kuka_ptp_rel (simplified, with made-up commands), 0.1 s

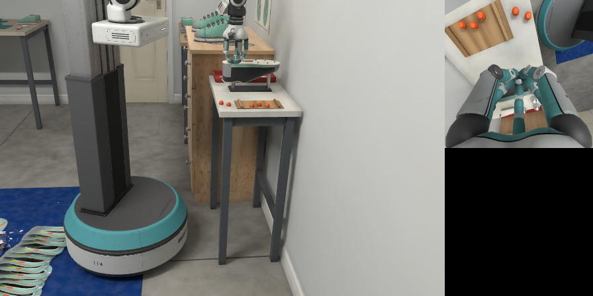R joints -16 24 120 1 35 -110, 495 132 988, 0 0 -100, -59 81 0, 14, tips 0 -15 146, 14 -5 146, 9 12 146, -9 12 145, -15 -5 146. Torso joints 772. Camera 830 -1531 1379, -20 88 -43, 97 23 3

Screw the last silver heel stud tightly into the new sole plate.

PTP_REL {A1 -1.78, A2 0.20, A3 -1.04, A4 0.24, A5 0.85, A6 -9.17}
GRIP(0.4)
